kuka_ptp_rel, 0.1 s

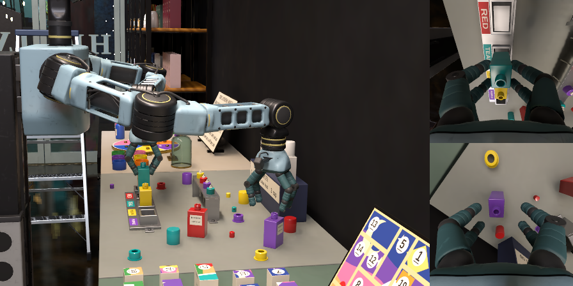R joints 70 45 -70 68 -104 90 60, 570 -329 112, -1 1 -100, -77 64 1, 63, tips 19 -40 131, 19 39 131, -19 39 131, -19 -39 131. L joints 81 28 -97 131 -104 87 104, 280 36 114, 0 0 -100, 100 1 0, 28, tips 19 21 130, 19 -23 131, -19 -23 131, -19 21 130. Torso joints 796. Base. Camera 183 -1659 523, 18 97 -19, 98 -18 2

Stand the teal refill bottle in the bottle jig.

R: PTP_REL {A1 -0.03, A2 0.16, A3 0.03, A4 0.05, A5 0.04, A6 -0.02, A7 -0.11}
R: GRIP(63.2)
L: PTP_REL {A1 0.01, A2 -0.11, A3 0.00, A4 -0.03, A5 0.01, A6 0.03, A7 0.08}
L: GRIP(13.2)
